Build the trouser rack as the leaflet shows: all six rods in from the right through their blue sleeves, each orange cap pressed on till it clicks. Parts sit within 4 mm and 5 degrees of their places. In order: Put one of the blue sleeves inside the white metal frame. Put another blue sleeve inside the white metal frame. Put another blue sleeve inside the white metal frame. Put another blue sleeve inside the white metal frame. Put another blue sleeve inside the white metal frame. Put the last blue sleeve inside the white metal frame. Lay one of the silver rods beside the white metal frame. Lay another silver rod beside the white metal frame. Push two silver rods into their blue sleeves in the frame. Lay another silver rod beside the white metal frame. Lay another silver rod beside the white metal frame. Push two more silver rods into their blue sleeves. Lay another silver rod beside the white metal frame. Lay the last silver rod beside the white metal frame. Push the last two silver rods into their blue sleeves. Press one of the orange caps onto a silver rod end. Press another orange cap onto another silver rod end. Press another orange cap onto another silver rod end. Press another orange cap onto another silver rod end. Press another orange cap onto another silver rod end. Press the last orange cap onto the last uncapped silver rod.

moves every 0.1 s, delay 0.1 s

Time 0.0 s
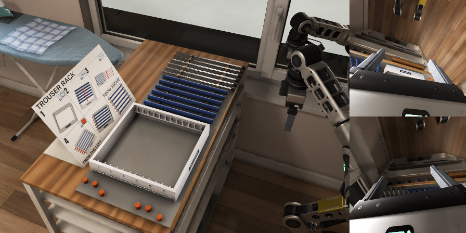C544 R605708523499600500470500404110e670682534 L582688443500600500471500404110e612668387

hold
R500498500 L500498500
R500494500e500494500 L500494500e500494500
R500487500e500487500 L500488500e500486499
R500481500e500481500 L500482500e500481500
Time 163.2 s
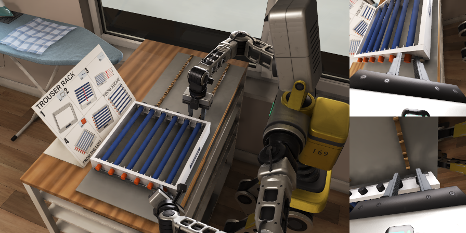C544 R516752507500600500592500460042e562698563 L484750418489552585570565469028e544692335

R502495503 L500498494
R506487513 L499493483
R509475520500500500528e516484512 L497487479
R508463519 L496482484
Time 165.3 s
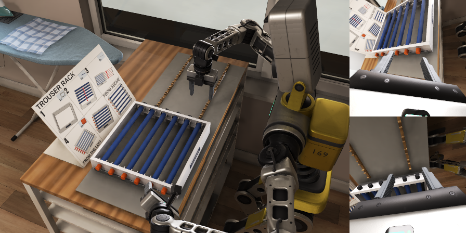C544 R520731517500600500592500460070e570688569 L480732405489552585570564470069e552688333

done
